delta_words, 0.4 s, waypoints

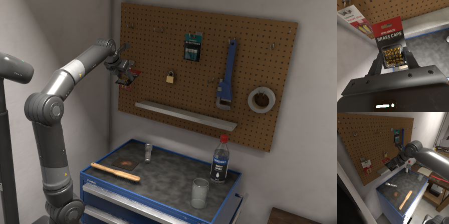R -172 412 1497, 32 72 62, 89 0 -46, 56. Camera 871, 3 36 93, 100 -8 0

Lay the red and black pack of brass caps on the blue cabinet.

R right 60 down 123 near 68 tipnear 15 cw 1 tipleft 7 close 3
